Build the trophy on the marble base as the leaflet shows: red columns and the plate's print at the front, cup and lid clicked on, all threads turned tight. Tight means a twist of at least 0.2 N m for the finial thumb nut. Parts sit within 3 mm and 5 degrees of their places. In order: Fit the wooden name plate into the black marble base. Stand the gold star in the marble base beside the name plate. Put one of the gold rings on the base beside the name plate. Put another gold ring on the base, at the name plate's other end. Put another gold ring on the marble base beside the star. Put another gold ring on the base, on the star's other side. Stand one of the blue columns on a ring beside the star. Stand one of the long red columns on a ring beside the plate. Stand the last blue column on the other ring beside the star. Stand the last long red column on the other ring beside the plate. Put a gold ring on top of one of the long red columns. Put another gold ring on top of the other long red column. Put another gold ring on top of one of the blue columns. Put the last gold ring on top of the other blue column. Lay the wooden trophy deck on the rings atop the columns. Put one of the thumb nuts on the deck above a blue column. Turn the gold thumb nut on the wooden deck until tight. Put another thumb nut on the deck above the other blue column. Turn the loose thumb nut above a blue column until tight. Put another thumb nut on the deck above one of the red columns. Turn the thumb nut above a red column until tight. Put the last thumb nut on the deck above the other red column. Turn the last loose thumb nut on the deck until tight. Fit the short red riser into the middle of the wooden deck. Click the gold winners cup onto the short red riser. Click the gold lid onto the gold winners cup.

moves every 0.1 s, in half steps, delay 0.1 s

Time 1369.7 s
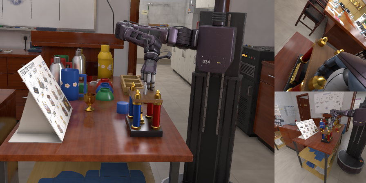C513 R517576601500600501477501403016t510524604i520554605m504551604r492533550l483533545e482522677

R505496495498558502500t500499500i500501500m500501500r501500501l500500501e511468441
R505498495498496502500t500497500i500503500m500503500
R505498497500432500500t501496500i500505500m500504500r500500501
R502498502500400500500m500503500e492514585
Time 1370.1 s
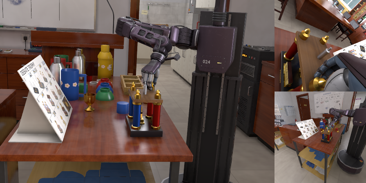C513 R517576601500600500440500420020t508521604i520554605m504553604r492533549l482533545e484517668

R500498502500398500500i500502500m500502500
R502498500500402500500t501500500m500503500r500500501l500500501
R504500497500404498500t502500500i500501500r500500502
R502500498500408498500t503500500m501503500l500500501
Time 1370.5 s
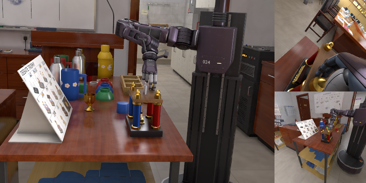C513 R517576601499600502512502401027t509518604i520559605m504557604r492533550l482533545e483520681

R502498498498408498500m501502501r500500502l500500501e498520480
R502498500498404498500t502501501m501500501r499501504l500500504
R502500502500400500500t501504500i500497500m500496500
R504498499500392500500t500499500m500495500
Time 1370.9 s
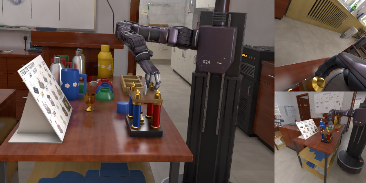C513 R517576601500600501572501430029t512518604i520560605m505560605r492533553l482533548e482523678

R506498499500414498500t500498500i500496500m500495500
R504500499500458498500i500497500
R502500502500516502500t500501500i500501500m500499500
R501500504500568502500t501508499i500499500m500498499r500500499l500500499e494492554
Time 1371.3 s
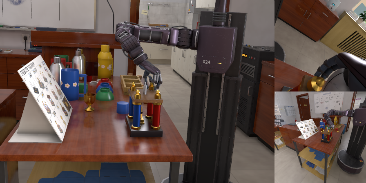C513 R518576600500600500598500479024t512518604i520556605m505554605r491534556l482533550e483523667

R500498502500596502500t501515497i499495499m500494498r500500497l501500498
R502498502498602500500t502521494i499491498m499491496
R504498499498600500500i499491497r500500498l501500498
R504498499498596500500t504519494i499491497m500491496r500500498l501500498
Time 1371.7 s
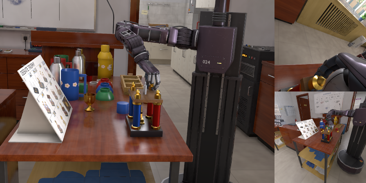C513 R517576601499600501570501429017t511523604i520554605m505552605r491534553l482533548e482522678

R506498499500594500500t504519494r500500498
R506498499498594500500r500500498l500500498
R506498499498596500500r500500498l500500498
R504496499498600500500t506520493m499491497r500500498e502484449
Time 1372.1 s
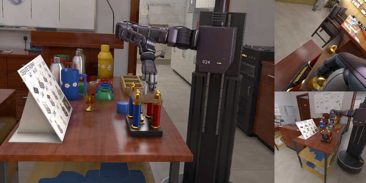C513 R517576601500600501508501400017t510523604i520553604m506552604r492534551l483533546e482523682

R505496497498600500500t505515496i499494499m499493498
R505496497498580502500t502505499i500498500m500498499r500500501e510470427
R505498495498546502500t500499500i500501500m501501500l500500501e509468451
R503498495500482502500t501497500i500503500m501503500
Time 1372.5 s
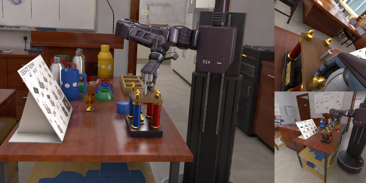C513 R517576601500600500445500417018t509523604i520553605m505552605r492534550l482533545e484519669

R504498497500422500500t502496500i500505500m500504500
R502500502500398500500t502498500i500503500
R500500502500398500500
R502498500500402500500t501500500i500501500m500503500r500500502l500500501
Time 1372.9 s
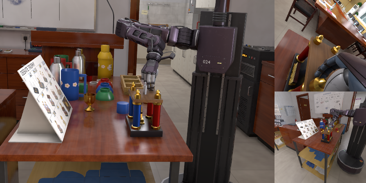C513 R517576601500600501481501402026t510518604i520557605m506556605r492534551l482533546e483520678

R504498497500408500500t502500500i500502500m500503500r500500503
R502498498500408500500l500500501
R502498498498408498500r500500502l500500501e499512476
R502498500498404498500t501504500i500498500m500497500r500500502l500500503
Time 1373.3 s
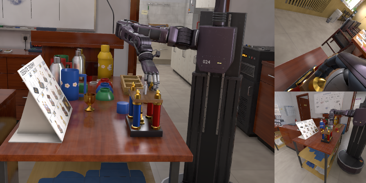C513 R517576601499600501548502412029t512518604i520559605m506559605r492534553l482533547e483521681

R504500501500398498500t501505500i500496500m500495500
R504498501500394500500
R504498499500422500500t500501500i500496500m500496500
R504500499500466500500t500502500i499500500m500499500
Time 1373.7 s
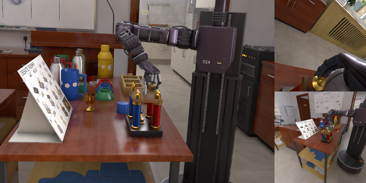C513 R517576601500600500594500465022t513521604i520556605m506555605r492534555l482533550e483523670

R504500501500492500500t501511497i499497499m499497498r500500498l501500499
Rt502519494i499493498m499494497l501500498
Rt502520494i499492498m499493497r500500497
R504498501500516502500t502520494i499490498m500493498l501500498
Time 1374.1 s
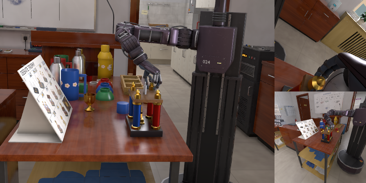C513 R517576601500600500598500480018t513523604i519555605m505552604r492534554l482533549e483523667

R504498501500556502500i499490497r500500498l501500498
R504500501500590500500r500500498e494496564
R502500502500602500500r500500498l500500498
R504498501500602500500r500500498l500500498
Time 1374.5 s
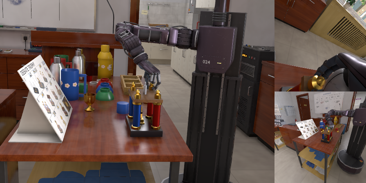C513 R517576601499600500585501448016t511523604i520554605m505551604r492534551l483533546e483523674

R504498499500598500500
R504500501498596500500t506520494r500501498l500501499
R506500499498594500500
R506498499498596500500
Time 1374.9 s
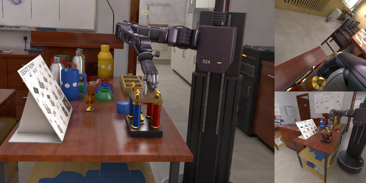C513 R517576601499600501531502405016t510524604i520553605m505551604r492534549l482533544e482523682

R505498497498600500500e501488453
R505498497498604500500t507518495i499493498r500501499l500501499
R505498497496588501500t503508498i499497499m500497499e510470427
R505498495496560501500t500499500i500501500m500501500r500499500l500499500
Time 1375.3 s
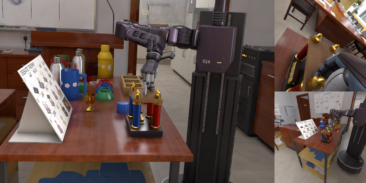C513 R517576601500600502461501408016t510524604i520554605m505551604r492535548l482534544e483521674

R505498495498502500500t500498500i500503500m500503500r500499501l500499501e503484495
R505500497500438500500t501496500i500505500m500505500e493504556
R502500500500402500500i500503500
R500500502500396500500
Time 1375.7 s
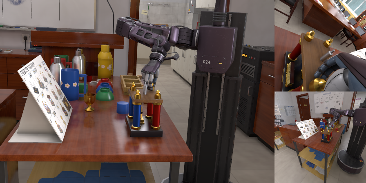C513 R517576600500600501457501410024t508519604i520556605m505555604r492534549l482534544e483518672

R502498502500402498500t501499500m500502500
R504498499500404498500t502500500i500501500m500502500r500500502l500500501
R504498497498408498500t502500500m500502500r500500503l500499503
R502498498498408498500t502500500i500502501m500502501r500499503e498514482
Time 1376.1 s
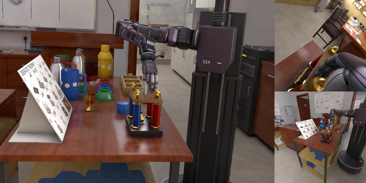C513 R517576601499600502528502404027t510518604i520558605m505558604r492534549l482534544e483521682

R502498498500406500500r500499503
R504498499500400500500t501505500i500496500m500496500r499500504l500500504
R504498501500392498500i500495500m500495500
R504498501500412498500t501505500i500495500m500495500
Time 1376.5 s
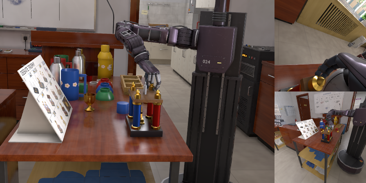C513 R517576601499600501582501443027t512519604i520559605m505559605r492533554l482533548e483522675

R504498499500456498500t501501500i500500499m500501500
R504500501500510500500t500509498i499497499m500498499r500500499l501500499
R502500502500562502500t500517495i499493498m500494497r500500497l501500498
R502500502500594502500t501521493i499491498m500492497e495496566
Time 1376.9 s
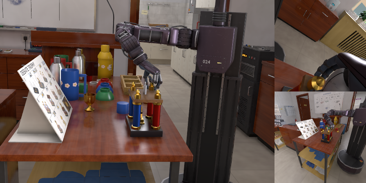C513 R517576601500600500597500475022t513521605i520555605m505555605r491534555l482533550e483523668

R504498501500602502500t503519494i499491497l501500498
R504498499498600500500t505519494i498489497m500494498r500500498l501500498
R504498499498596500500t507519494r500500498
R506498499498594500500i499490497r500500498l500500498
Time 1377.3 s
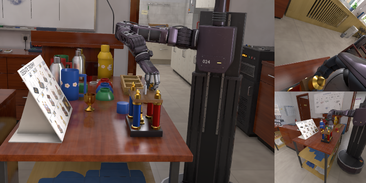C513 R517576601499600501558501418017t510524604i520554605m505552604r491534552l483533547e482523680

R506498499498594500500r500500498l500500498e501496496
R506498499498596500500
R505498497498600500500t508520493i498491497r500501498l500501498
R505498497498602500500t507516495i498493498m500495498e506480425
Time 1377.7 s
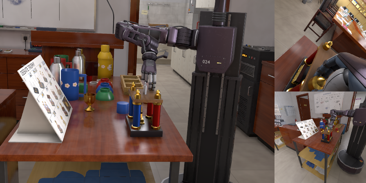C513 R517576601500600501493501400016t510523604i521553605m505552604r492533550l482533545e482522680

R505498497498582500500t503506498i499497499m500498499r500499500l501500500e508470429
R505498495498552502500t500499500i501501500m500501500r500499501l500500501e510470447
R505498495500488502500t500497500i501503500m500503500l500499501
R504498497500428500500t501497500i501505500m500505500
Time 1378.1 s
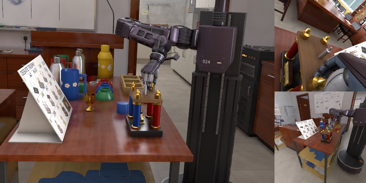C513 R517576601500600500440500420019t509521604i520553605m505552604r492533549l482533544e484517667

R502498502500400500500i500504500m500503500e490516585
R501500504500398500500t501499500
R504500499500400500500t501500500i500501500m500501500r500500501l500500501
R504498497498406498500t502500500i500501500m500502500r500500502l500500502
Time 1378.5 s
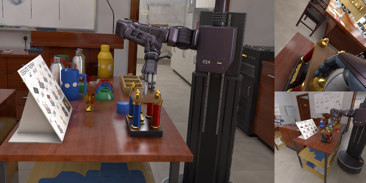C513 R517576601500600501488501401026t510519604i521558605m505557604r492533550l482533545e483520680

R502498498498408498500i499501500m500503501r500501504l500500503
R502498498498406498500l501500503e498514480
R502498500500404498500t501502500i499499500m500500501r500501503l501500503
R504500501500400500500t501504501i500497501m500496501r500500502
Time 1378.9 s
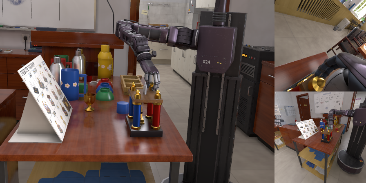C513 R517576601499600501560501420028t512518604i520559605m505559605r492534553l482533548e482521680

R504500499500394500500
R504498499500418498500t500504500i500495500m500495500
R504498499500464498500t500502499i500498499m500499499
R502500502500522502500t500509498i499497499m500497499r500500499l500500499
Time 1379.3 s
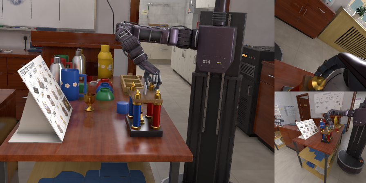C513 R517576601500600500597500476022t513521605i520556606m505555606r492534555l482533550e483523668

R502500502500572502500t501517495i499493498m500494497r500500497l500500498
R502498502500596502500t502522493i499490497m500492496
R504498501498600500500t503520493m500494497r500500498l501500498e498494564
R506498499498600500500t505520494i498490497m499493498r500500498l501501498
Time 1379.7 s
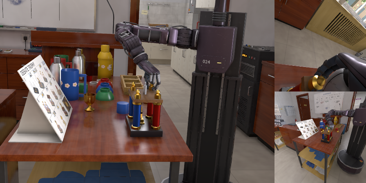C513 R517576601499600501581501441017t511524604i520555605m505552604r492534553l482533548e482523675

R506496499498596500500i498490497m499493498r500500498
R506498499500594500500t507520493r500500498l500500498
R504498499498594500500r500500498l500500498
R506498499498596500500
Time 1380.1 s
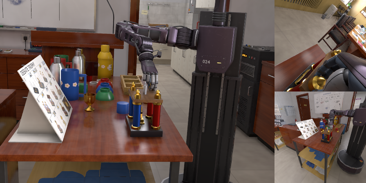C513 R517576601499600501532501405016t509524604i520553605m505551604r492534551l483533546e482523682

R505498497498600500500t508519494i499492498m500495498r500501498l500501498e503484442
R505498497498600500500t506513496i499494498m500496498l500500499
R505496495498578502500t502504499i500498499m500499499r500500501l500500501e510468429
R505498495498542502500t500499500i500501500m500501500
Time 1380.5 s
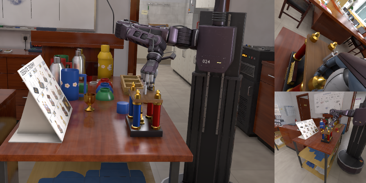C513 R517576601501600501455501411017t510524604i520554605m505552604r492534548l482534544e483520672

R504498497500476502500t501497500i500504500m500503500e498492521
R504498497500420500500t501497500i500506500m500505500
R502498502500396500500t501498500i500504500
R500500502500398500500
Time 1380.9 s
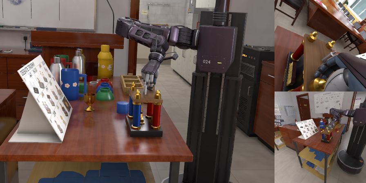C513 R517576600500600501464501407025t509519604i520557605m504555604r492534550l482534545e483518674

R502498500500402500500t501499500m500502500r500500501l500500501
R502498498500406500500t502500500m500502501r500500503
R502500498500408498500t502500500i500501500m501502501r500500504l500500501
R502500498498408498500l500500501e498514480
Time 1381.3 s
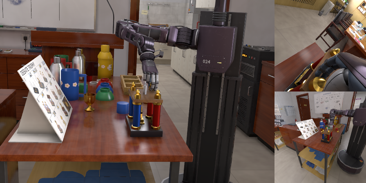C513 R517576601499600501526502404028t510518604i520559605m504558604r492534551l482534546e483521682

R504498499498404498500t502505500i500497500m501496500r500500503l500499504
R504498501500396500500
R504498501500394500500m500495500
R506498499500428498500t500498500i500497500
